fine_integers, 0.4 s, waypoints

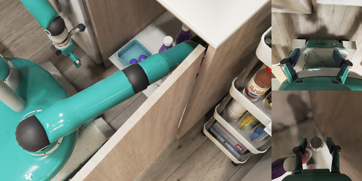R 804 -365 322, 62 -25 -74, -38 -93 0, 62. L 328 62 337, 0 0 -100, 0 -100 0, 96. Camera 158 -579 1432, 23 30 -93, 74 -68 -4
80437,-36468,32166,27620,-5402,10588,6201,32806,6174,33698,31404,-9,-8,9600

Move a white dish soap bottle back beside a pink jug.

80428,-36488,32166,27649,-5321,10600,1456,32749,6133,33694,31406,-17,-2,9598
